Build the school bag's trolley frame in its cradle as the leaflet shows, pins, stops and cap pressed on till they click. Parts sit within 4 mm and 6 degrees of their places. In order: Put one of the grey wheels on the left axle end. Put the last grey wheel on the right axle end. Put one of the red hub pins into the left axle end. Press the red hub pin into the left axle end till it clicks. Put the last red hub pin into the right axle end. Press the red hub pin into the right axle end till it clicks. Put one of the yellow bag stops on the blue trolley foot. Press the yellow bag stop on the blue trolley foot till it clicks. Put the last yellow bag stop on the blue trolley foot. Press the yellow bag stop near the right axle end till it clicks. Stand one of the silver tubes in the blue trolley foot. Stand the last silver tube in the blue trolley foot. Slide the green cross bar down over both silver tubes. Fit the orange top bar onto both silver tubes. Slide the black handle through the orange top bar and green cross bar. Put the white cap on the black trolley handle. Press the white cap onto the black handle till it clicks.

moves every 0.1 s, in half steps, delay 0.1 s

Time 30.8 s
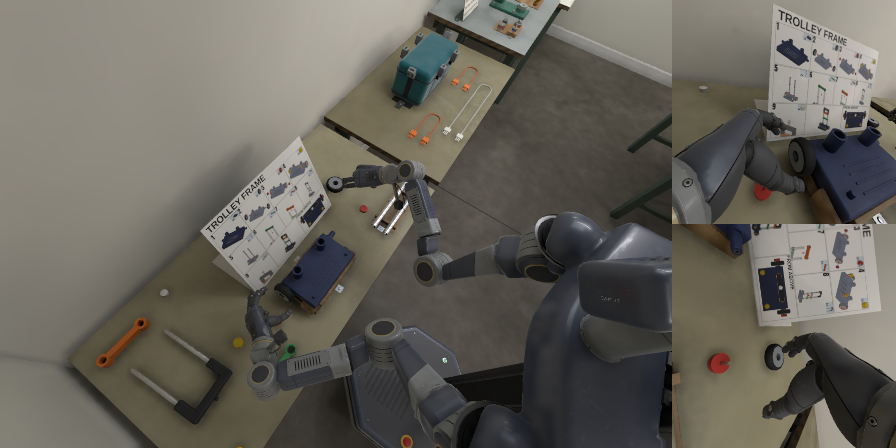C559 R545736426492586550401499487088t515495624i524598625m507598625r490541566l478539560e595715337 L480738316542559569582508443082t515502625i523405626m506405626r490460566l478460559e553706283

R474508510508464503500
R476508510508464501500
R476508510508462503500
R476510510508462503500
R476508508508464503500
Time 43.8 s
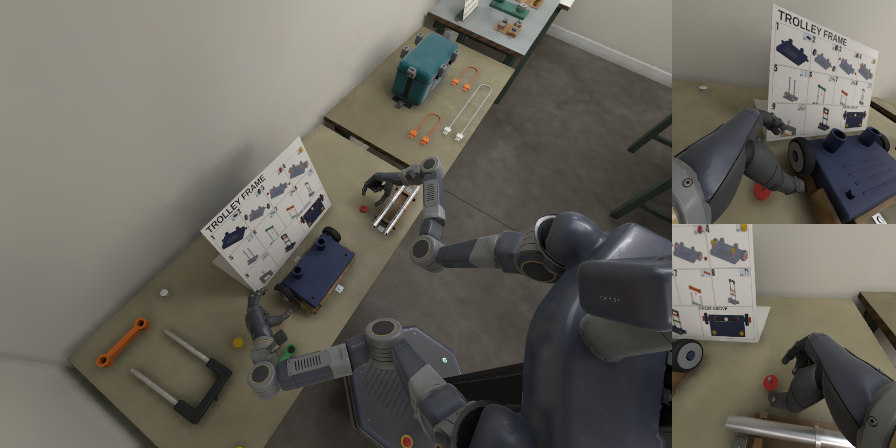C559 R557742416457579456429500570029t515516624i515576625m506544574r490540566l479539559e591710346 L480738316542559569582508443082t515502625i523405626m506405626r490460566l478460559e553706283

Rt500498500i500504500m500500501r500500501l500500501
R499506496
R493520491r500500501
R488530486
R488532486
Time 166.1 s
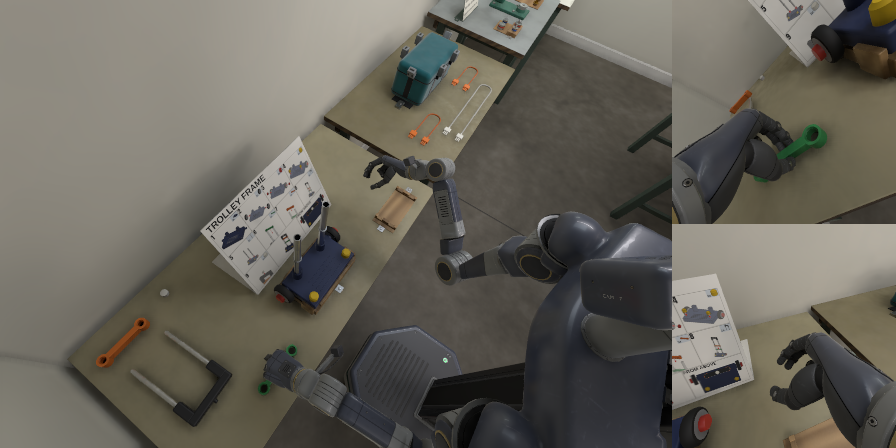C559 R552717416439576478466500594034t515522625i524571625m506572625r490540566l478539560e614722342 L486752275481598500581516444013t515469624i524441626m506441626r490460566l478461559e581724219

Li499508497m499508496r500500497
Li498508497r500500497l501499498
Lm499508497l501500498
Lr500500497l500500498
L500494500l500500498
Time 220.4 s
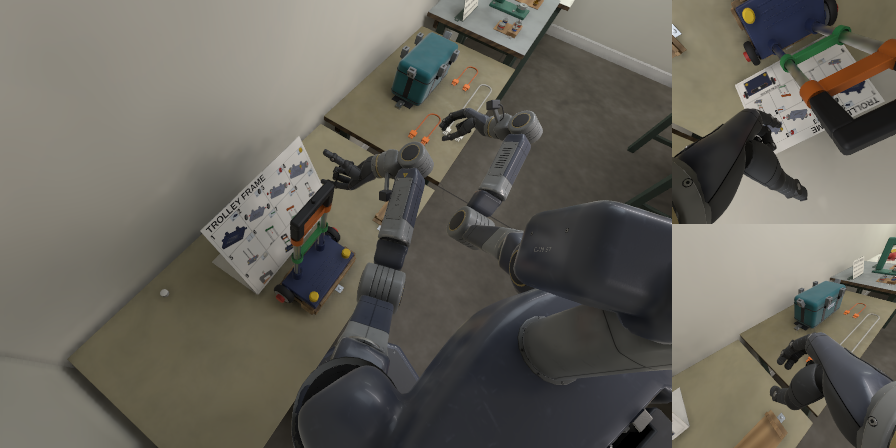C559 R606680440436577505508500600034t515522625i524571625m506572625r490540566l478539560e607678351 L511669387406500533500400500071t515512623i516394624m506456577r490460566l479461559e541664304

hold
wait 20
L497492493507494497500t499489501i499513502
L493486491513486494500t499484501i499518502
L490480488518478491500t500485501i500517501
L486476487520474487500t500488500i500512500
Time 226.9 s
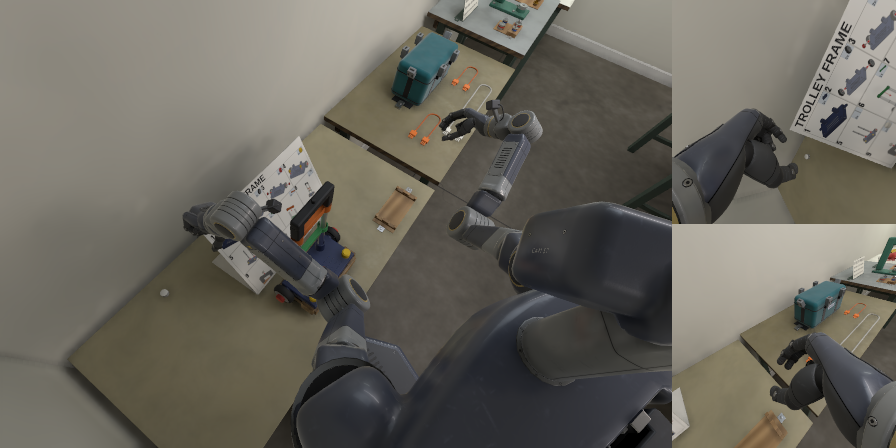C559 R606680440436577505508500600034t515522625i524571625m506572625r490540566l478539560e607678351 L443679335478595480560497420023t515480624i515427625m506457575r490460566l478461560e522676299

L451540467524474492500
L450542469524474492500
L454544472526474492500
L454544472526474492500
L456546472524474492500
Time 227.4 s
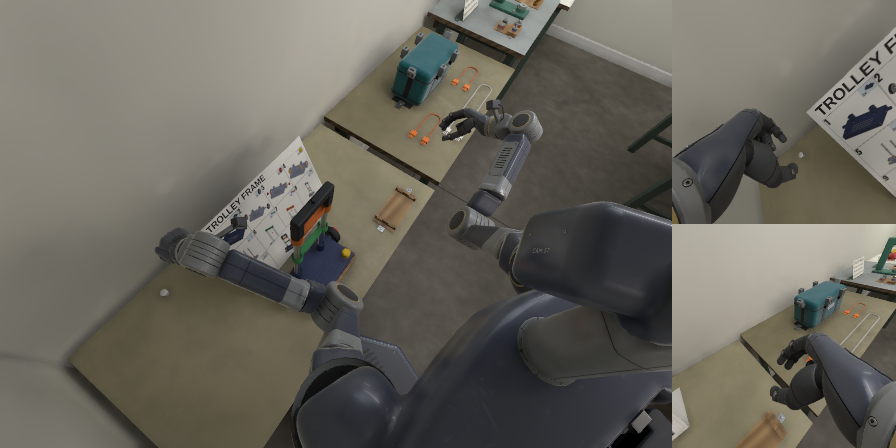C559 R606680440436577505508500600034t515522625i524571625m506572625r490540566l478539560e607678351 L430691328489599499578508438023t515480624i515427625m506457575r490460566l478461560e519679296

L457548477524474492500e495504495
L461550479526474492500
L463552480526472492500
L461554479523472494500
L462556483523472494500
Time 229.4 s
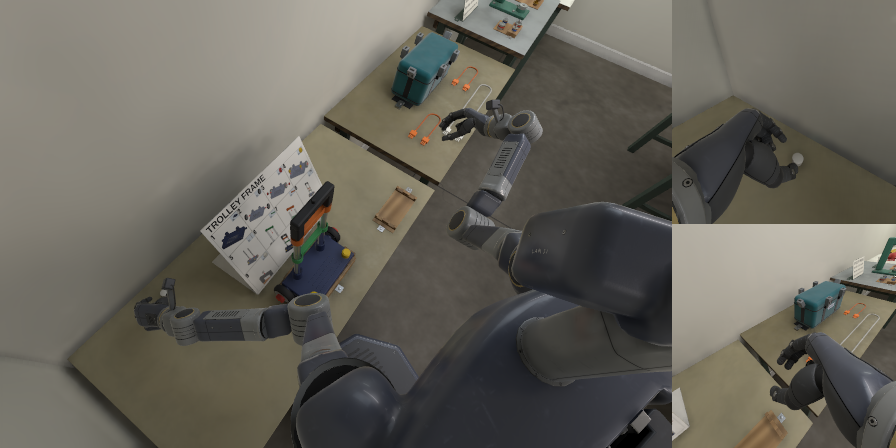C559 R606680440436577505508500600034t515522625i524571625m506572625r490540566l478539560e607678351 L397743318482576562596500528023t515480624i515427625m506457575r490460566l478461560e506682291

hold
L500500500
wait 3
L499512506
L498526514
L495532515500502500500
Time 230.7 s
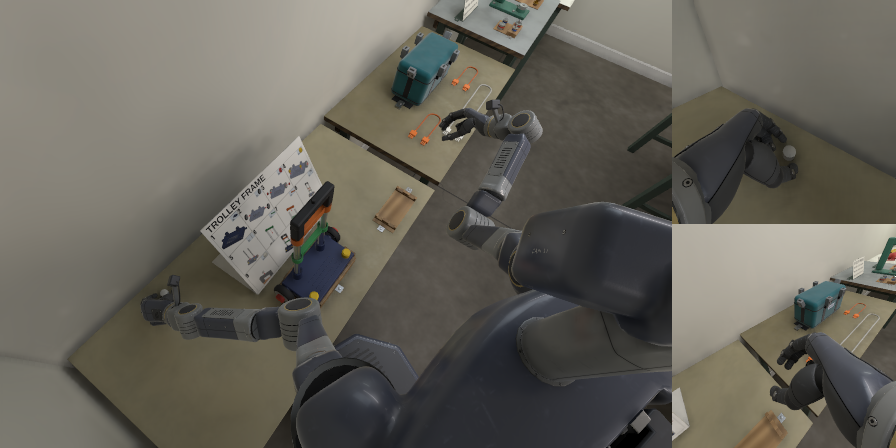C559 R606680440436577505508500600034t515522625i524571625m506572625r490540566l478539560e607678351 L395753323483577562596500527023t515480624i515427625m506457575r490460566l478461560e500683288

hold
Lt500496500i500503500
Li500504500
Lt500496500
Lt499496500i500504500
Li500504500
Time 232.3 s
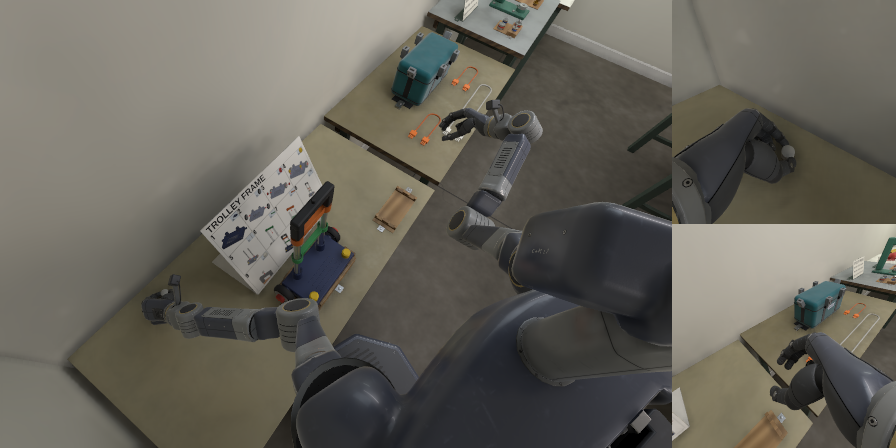C559 R606680440436577505508500600034t515522625i524571625m506572625r490540566l478539560e607678351 L395753324483577562596500527008t516470624i516438625m506456573r490460564l479461558e499683288

L500498498i500504499m500500497r500500497l501500497
Lm500500497
Lm500500497r500500497l500500498
hold
L500494500m500500497r499499498l500499499
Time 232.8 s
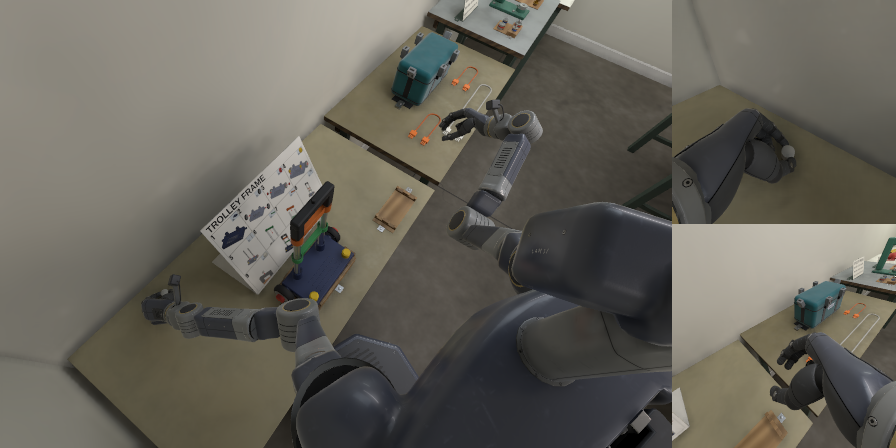C559 R606680440436577505508500600034t515522625i524571625m506572625r490540566l478539560e607678351 L395753324483577562596500527009t516471624i515438625m507456569r491460560l479461554e500683288

L502470500502502500500
L508442499502506500500e522484526
L524422504500514500500m500499499r500499499l500499499e536488526
L537412506500522500500t500493498i501506498e540498513
L545408508500528500500t500492498i501508498m500499498r500499498l500499499e538502502
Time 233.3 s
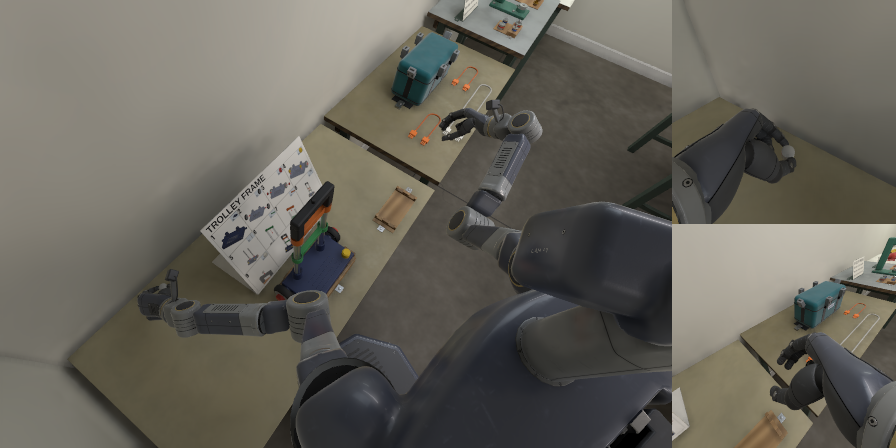C559 R606680440436577505508500600034t515522625i524571625m506572625r490540566l478539560e607678351 L399740325487576563598500520009t516471624i515438625m507456566r490459559l479460553e505681292

L549410510500532500500t500490498i501509498l500499499e531504499
L555414513500532500500t501489497i502511497m500500498r500499498l500499499
L559418514500532498500t501488497i502512496l500499499
L562420517502532498500t501486496i502513495m500500499r500499499
L564422517502532500500l500500499
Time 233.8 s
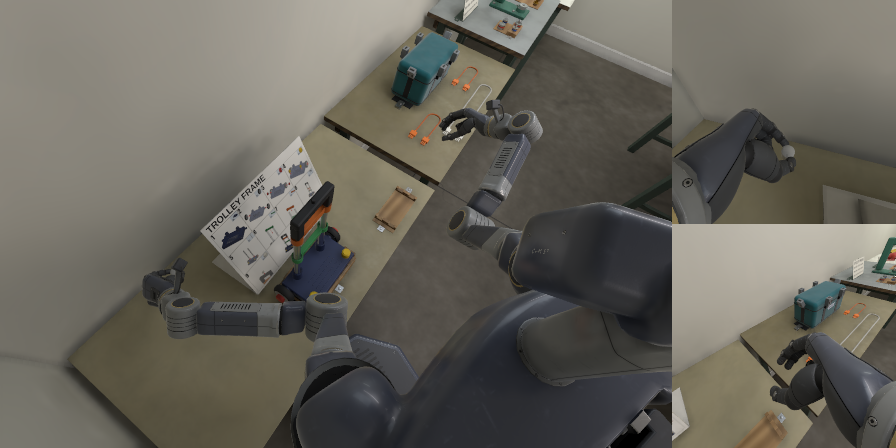C559 R606680440436577505508500600034t515522625i524571625m506572625r490540566l478539560e607678351 L414716328505577564600500491008t515470624i516439625m507455564r490458557l478458552e514682292

L566426515500532500500
L568426516500532498500i502512496e507494507
L568428518500532498500e504490511
L570428520502532500500e502490512
L572430518502532500500e502490514
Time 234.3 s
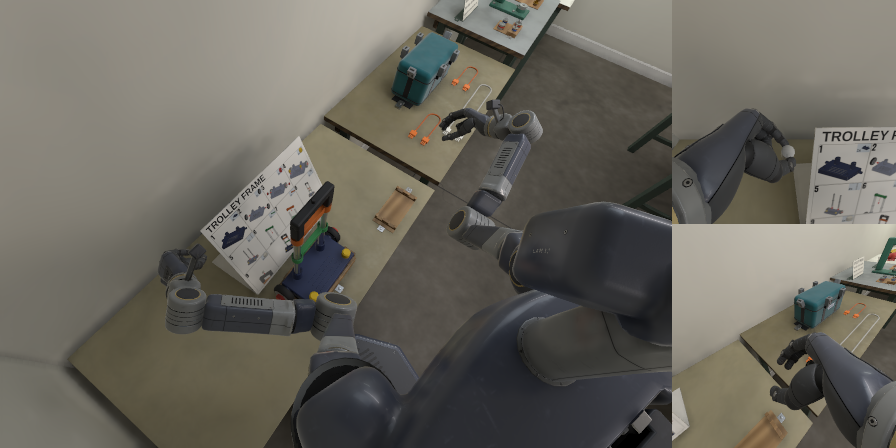C559 R606679440436577505508500600034t515522625i524571625m506572625r490540566l478539560e607678351 L434696333523577560593500463008t515470624i515439625m507455563r490457556l478458551e518682292

L572428518500532500500e497486518
L570428518500532500500e495482519
L570430518500532498500
L572430518500532498500
L570428518500532498500
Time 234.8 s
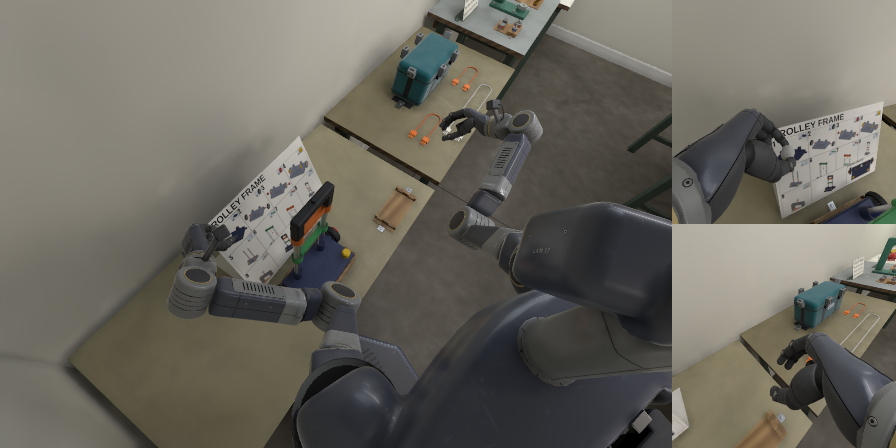C559 R606680440436577505508500600034t515522625i524571625m506572625r490540566l478539560e607678351 L454676338540577551579500438008t515470624i515439625m507455563r490457556l478458551e519679296

L570430518502532500500
L568432518502530500500
L553446513500524500500e477496504
L533460510502516500500e440538461
L527474507500514498500e423552440
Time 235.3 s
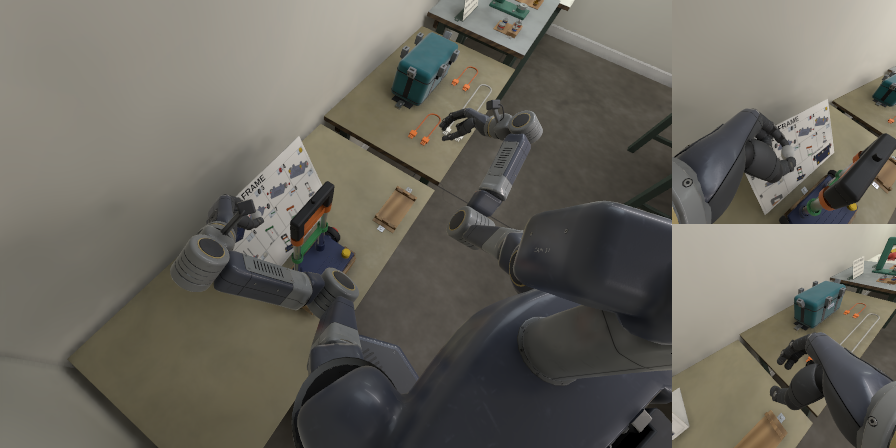C559 R606680441436577505508500600034t515522625i524571625m506572625r490540566l478539560e607678351 L472659343550577539560501420008t515470624i516439625m507455563r490457556l478458551e516673302

L530478505501514496500e435534451
L536474506501514496500e447518467
L555460513502520498500e439504476
L574450519502528500500e437492487
L586458521500530500500e461484504
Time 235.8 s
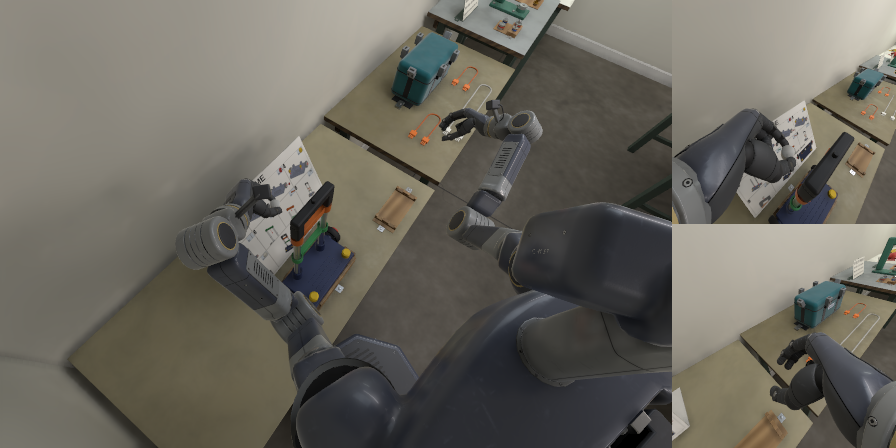C559 R606680440436577505508500600034t515522625i524571625m506572625r490540566l478539560e607678351 L484650346556577530547501412008t515470624i516439625m507455563r490457556l478458551e498681290

L586472521500530498500e484486510
L568494516500524498500e494500497
L545514510502514498500e497512481
L520514503502506498500t502488497i502510498
Lt502493498i501506499
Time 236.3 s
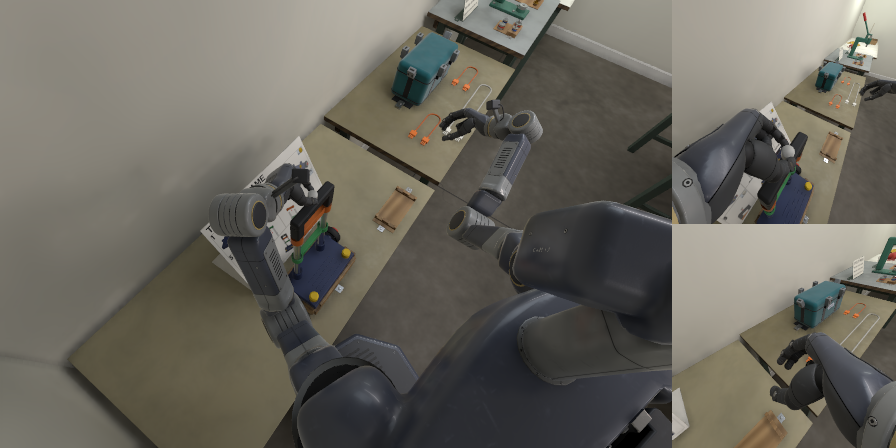C559 R606680441436577505508500600034t515522625i524571625m506572625r490540566l478539560e607678351 L502648350562577518527500404008t515470624i516439625m507455563r490457556l478458551e492680289

L499500496t501494499i500505499l501500501
Lt500495499i500506498m500500501r500500501
L500500498500500500500l501501501
L498504500498500500500m500500502
L498510500496500499500e489502490
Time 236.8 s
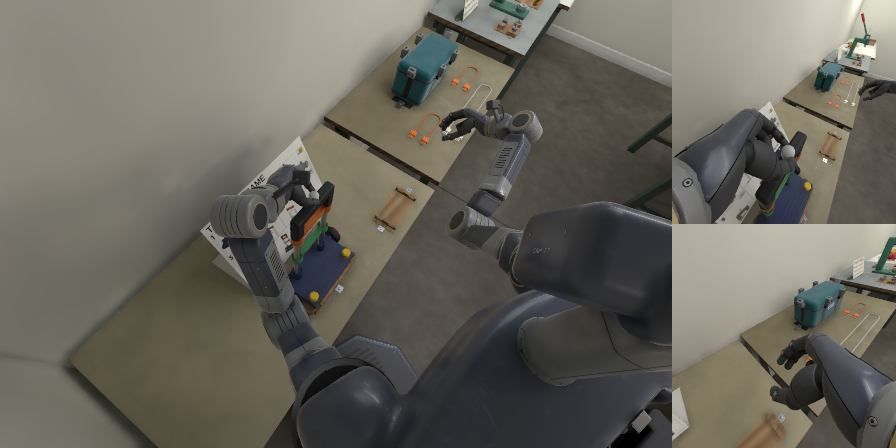C559 R606680440436577505508500600034t515522625i524571625m506572625r490540566l478539560e607678351 L502648350562576518527500404009t516471624i515438625m507455564r490457557l479459552e493681289

L498516498e487506484
L498516498e493510483
L498512498
L499508496
L499504496
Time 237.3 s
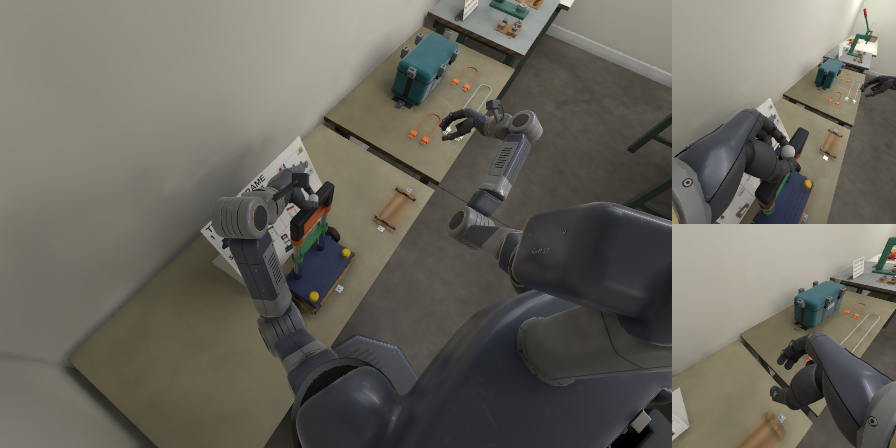C559 R606680440436577505508500600034t515522625i524571625m506572625r490540566l478539560e607678351 L502652351562576516527499404009t516471624i515438625m507455565r490457557l479459552e491682285

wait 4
L499500496
hold
hold
hold
Lt500497499i500503499
Lt499500500i500501500
Lt500502500i500499500
Lt500503500i500497500
Lt500504500i500496500
Lt500505500i500493500m500500502r500500502l500501502
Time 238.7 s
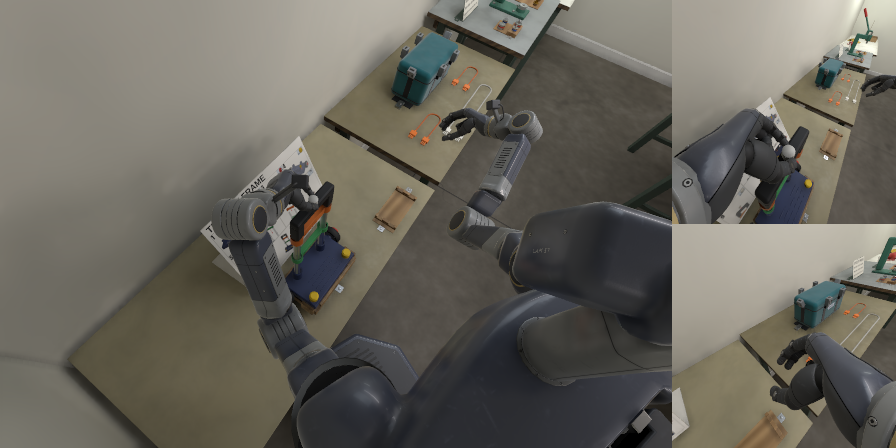C559 R606680440436577505508500600034t515522625i524571625m506572625r490540566l478539560e607678351 L502653351562577516527499404013t516473624i515436625m507455565r490457557l479459552e491683285

Lm500499503r500502504
Lm500501506r500500504l500501505
Lt499501500m499501506r500502506
Lm499502505l500500503
L498494498m500500502l500500502
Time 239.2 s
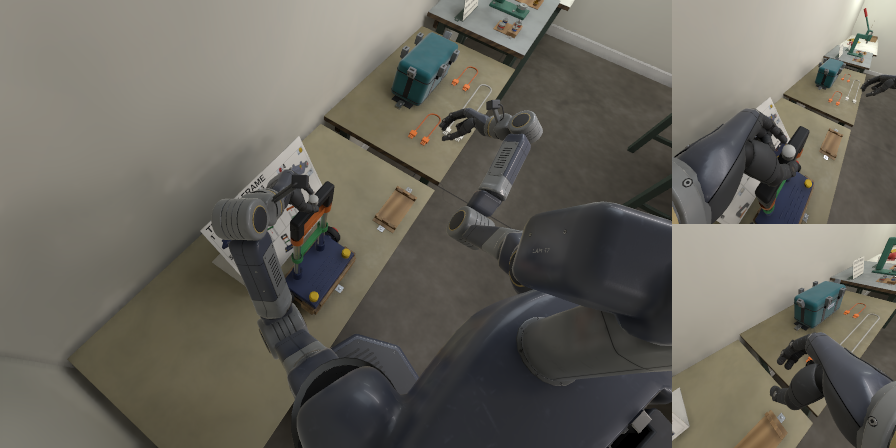C559 R606680440436577505508500600034t515522625i524571625m506572625r490540566l478539560e607678351 L502653350562577516527499404020t515477624i515429625m506456572r490459563l478460557e491683285

L498480498m500500502r500500502l500500502
L501474494e478484509
L502476488e473486502
L503484480e479492494
L505492470l501501501e480500486
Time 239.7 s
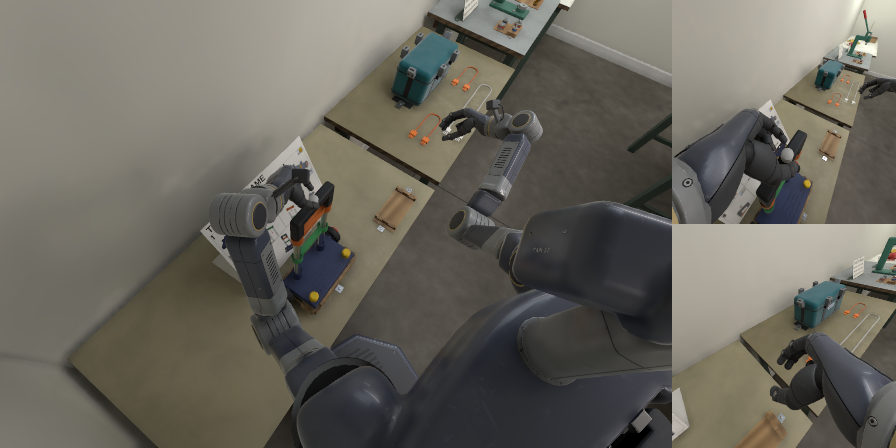C559 R606680441436577505508500600034t515522625i524571625m506572625r490540566l478539560e607678351 L502648349562577517527499404020t515478624i515429625m506456574r490459566l478460559e487680286

L507498471e483504481
L506504479e489506482
L502508488e493506483
L501514494498502500500e492506485
L500516498496502499500e492502488
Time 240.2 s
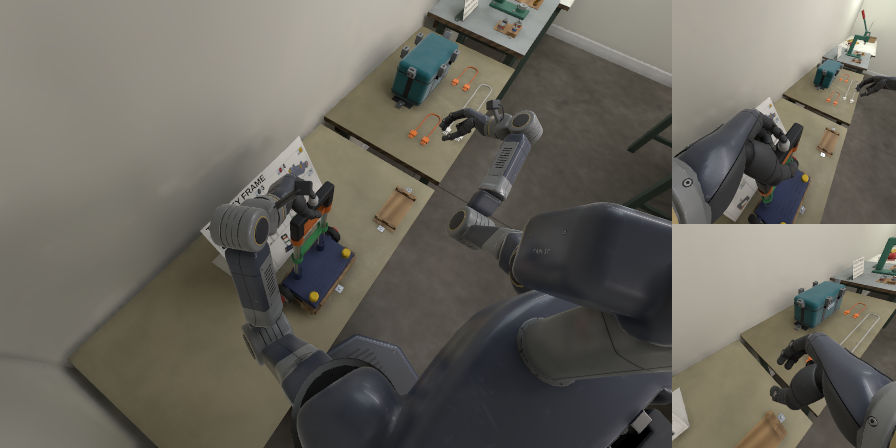C559 R606679440436577505508500600034t515522625i524571625m506572625r490540566l478539560e607678351 L504649345562577516527499404020t515478624i516429625m506456574r490460566l479461560e484681281

L500518498492500501500e491502490
L500522498490500500500i498498501e493500491
L500528500488502500500i497497501e494502489
L502534500488502500500i497496501e494504489
L502538498486502500500i497493502e496506489
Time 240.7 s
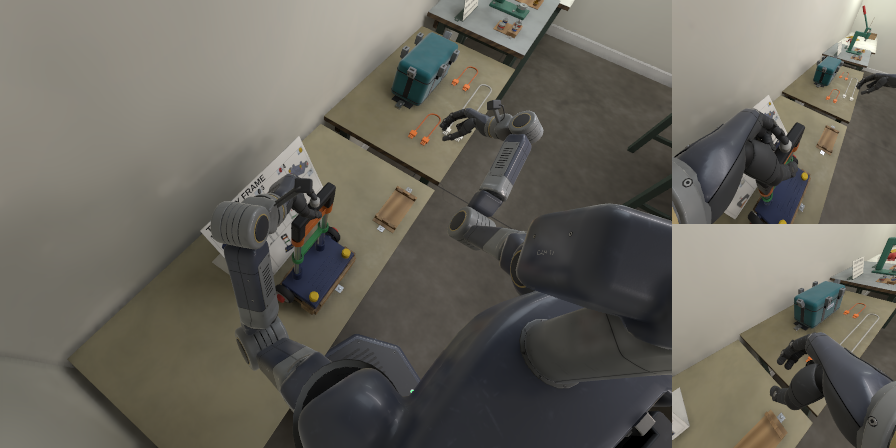C559 R606679440436577505508500600034t515522625i524571625m506572625r490540566l478539560e607678351 L504649345562577514527496404017t515478624i518434624m506456574r490459566l479461560e481680279

L503540496484502499500i496491502e500506490
Li495489503
L501532496489500502500i494487503
L499522494496500501500i493485503e500508488
L497512491500500502500i492484503e496506485
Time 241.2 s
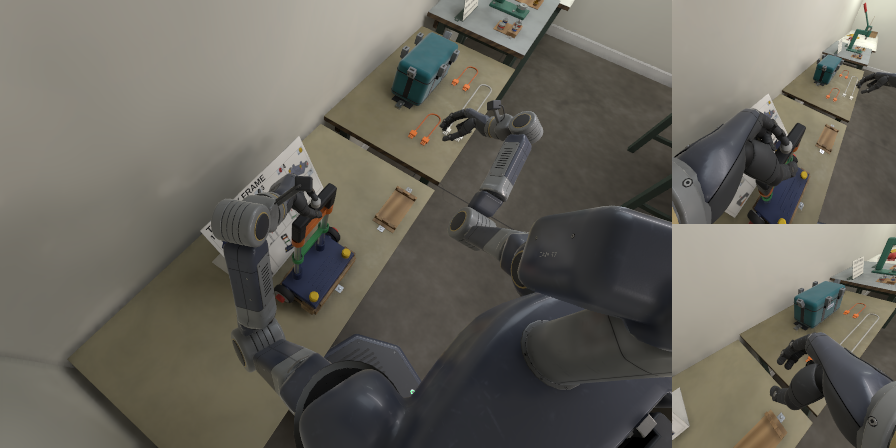C559 R606680440436577505508500600034t515522625i524571625m506572625r490540566l478539560e607678351 L504650345563577514527496404016t515478624i518436624m506456574r490459566l479461560e479680279

L499504492502500502500i492484502e500506490
L501490494502500500500i492488501e492494499
L503472496e472476509
L502466498i498501500e467468513
L501480496i501509499e481480507
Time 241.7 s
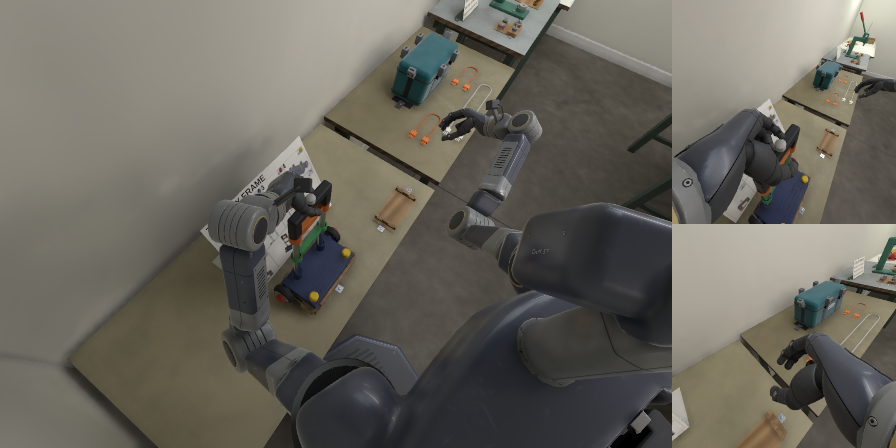C559 R606680441436577505508500600034t515522625i524571625m506572625r490540566l478539560e607678351 L503645345562577517527499404025t515478624i512418627m506456574r490459566l479461560e475678278

Li502510499
Li502508499
hold
hold
hold
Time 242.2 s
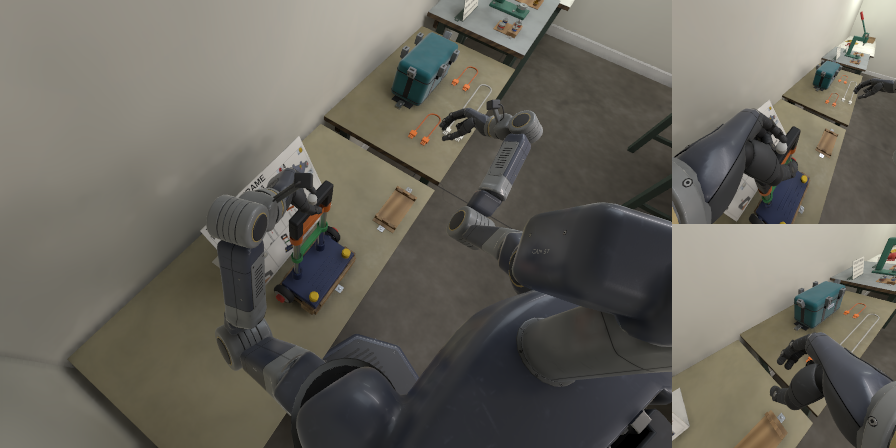C559 R606679440436577505508500600034t515522625i524571625m506572625r490540566l478539560e607678351 L503644344562577516527499404020t515478624i515428626m506456574r490459566l479461560e472675279

hold
hold
hold
hold
hold
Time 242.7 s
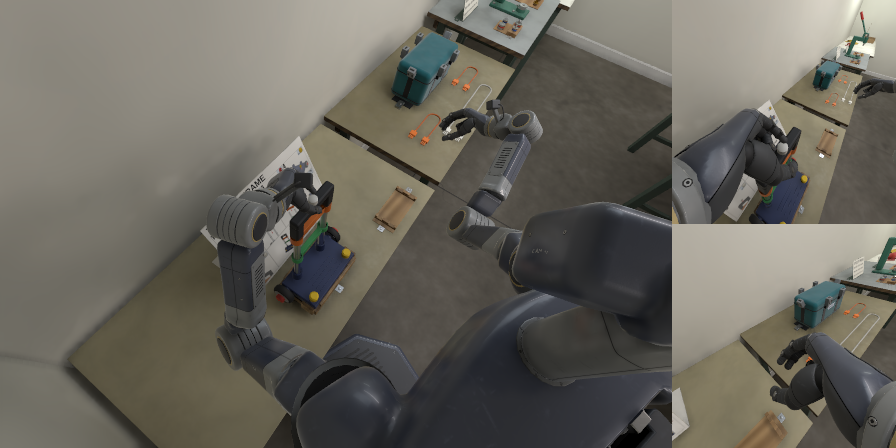C559 R606679440436577505508500600034t515522625i524571625m506572625r490540566l478539560e607678351 L504644344562577516527499404020t515478624i515429626m506456574r490459566l479461560e473675279

L494500497500498500500i500500499
L466496494500490500500t500509500i500491500e479494480
L437496491500480500500t500514500i500486500e469492466
L418508492502470500500e482504462
L414522496502464500500
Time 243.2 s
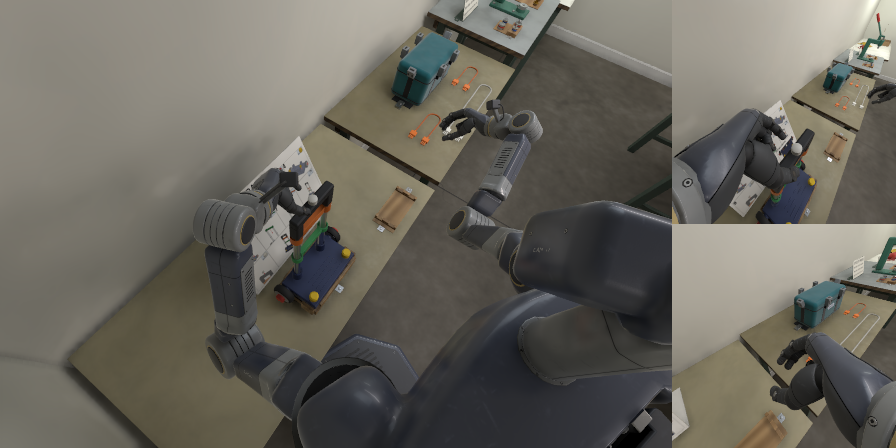C559 R606680440436577505508500600034t515522625i524571625m506572625r490540566l478539560e607678351 L494644344560577523537499407034t515487625i515419626m506456574r490460566l479461560e469674275

L417530496500464500500
L419536497500464502500
L423542497500462502500
L425546498500462500500
L427548498502462500500
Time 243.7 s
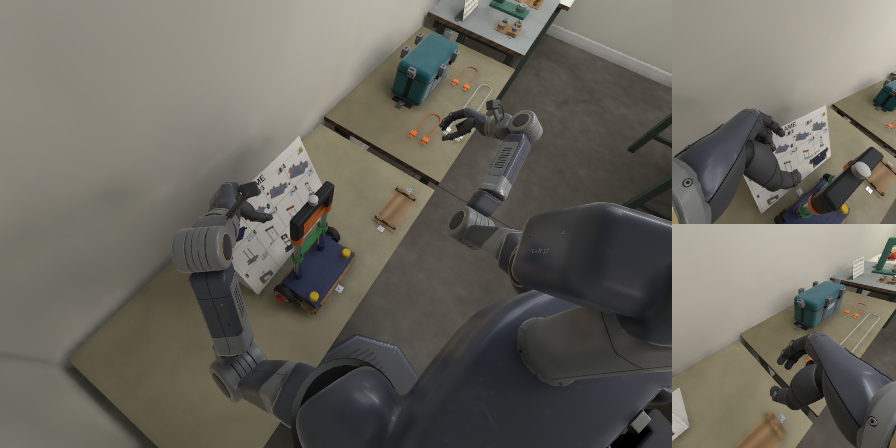C559 R606679440436577505508500600034t515522625i524571625m506572625r490540566l478539560e607678351 L471653345548577542567499426041t515491624i515415626m506456574r490459566l479461560e472681265

L427550498502462502500
L429550498500464502500
L434550497500466500500
L446542497500470500500
L460532497500478502500
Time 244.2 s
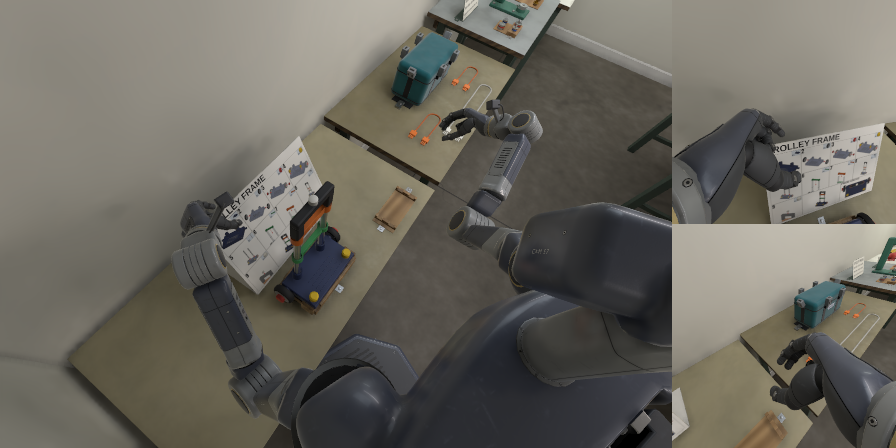C559 R606679440436577505508500600034t515522625i524571625m506572625r490540566l478539560e607678351 L451667345532577556588499452041t515491624i515415626m506456574r490459566l479461560e480688259

L480516499500488502500
L494504499
hold
hold
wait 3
L502498498
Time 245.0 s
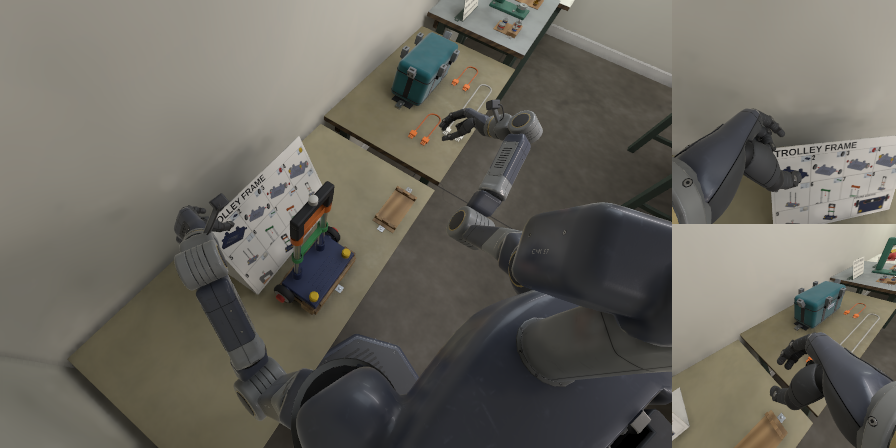C559 R606680440436577505508500600034t515522625i524571625m506572625r490540566l478539560e607678351 L447671346526577558591500459041t515491624i515415626m506456574r490459566l479461560e483690258

hold
hold
hold
hold
hold
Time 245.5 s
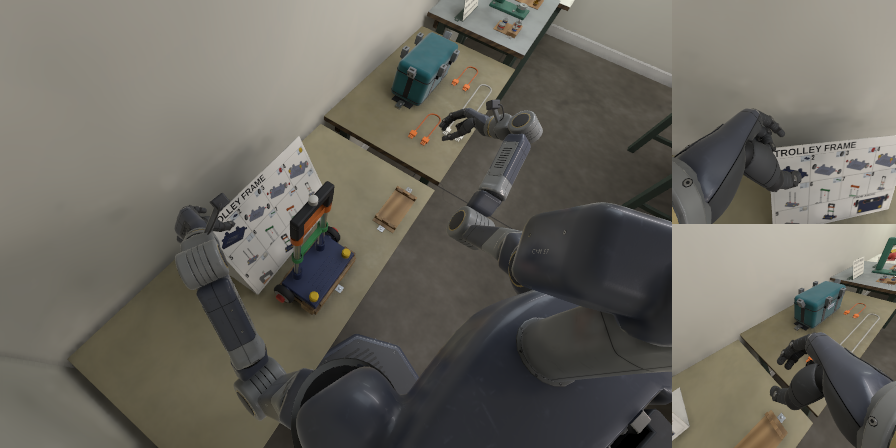C559 R606680440436577505508500600034t515522625i524571625m506572625r490540566l478539560e607678351 L447670346526577558591500459041t515491624i515415626m506456574r490459566l479461560e483690258

hold
hold
hold
hold
hold
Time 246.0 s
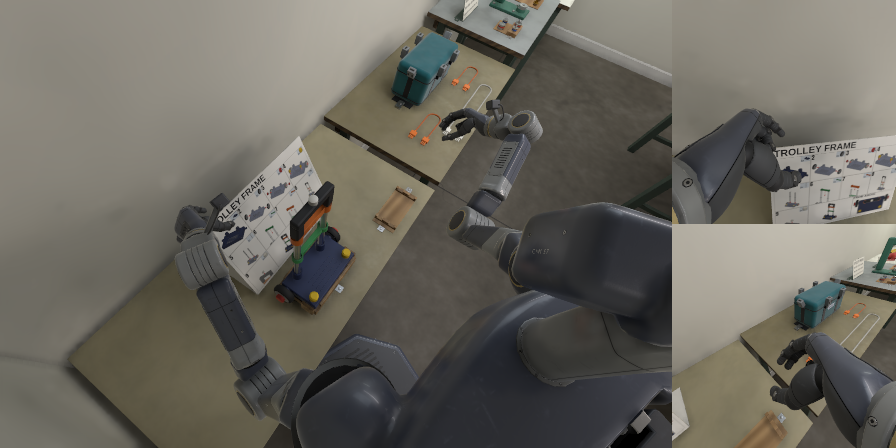C559 R606680440436577505508500600034t515522625i524571625m506572625r490540566l478539560e607678351 L447670346526577558591500459041t515491624i515415626m506456574r490459566l479461560e483690258

done
